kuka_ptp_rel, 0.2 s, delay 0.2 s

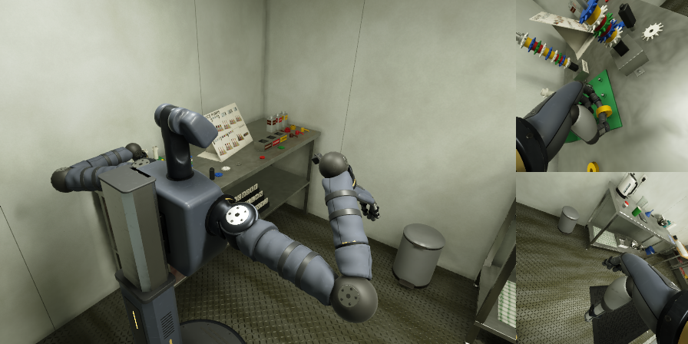R joints 113 98 -68 133 -95 108 -123, 330 -430 1084, 0 0 -100, 87 -50 0, 96, tips 15 -12 123, 21 106 124, 4 106 125, -13 107 122, -28 104 102. L joints 105 124 -105 118 71 -55 2, 317 585 866, -2 15 -99, -99 -13 0, 1, tips 18 -34 106, 19 -56 108, 7 -45 63, -10 -43 56, -22 -42 50. Torso joints 604. Base. Camera -431 -663 1613, 70 54 -46, 62 -78 2

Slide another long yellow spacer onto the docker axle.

R: PTP_REL {A1 -0.04, A2 0.15, A3 -0.07, A4 0.07, A5 -0.04, A6 -0.14, A7 -0.05}
L: PTP_REL {A1 2.19, A2 2.38, A3 -4.66, A4 -0.23, A5 8.54, A6 2.11, A7 -0.44}
L: GRIP(0.0)
